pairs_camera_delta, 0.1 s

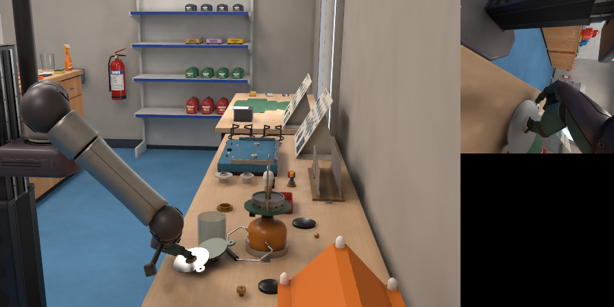R -128 262 1336, 52 50 70, -78 -6 62, 24, tips 15 20 124, 15 74 126, 6 44 74, -10 41 66, -21 39 60. Base. Camera 632, 0 -96 -27

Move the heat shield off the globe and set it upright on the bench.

position x=+2 y=+8 z=+3 rotation rx=-0.3 ry=+0.1 rz=+0.1 grip=-1 thumb thumb_x=+0 thumb_y=+0 thumb_z=+0 index index_x=+0 index_y=+0 index_z=+0 middle middle_x=+0 middle_y=+0 middle_z=+0 ring ring_x=+0 ring_y=+0 ring_z=+0 little little_x=+0 little_y=+0 little_z=+0 | base forward=+0 left=+0 turn_left=+0.0
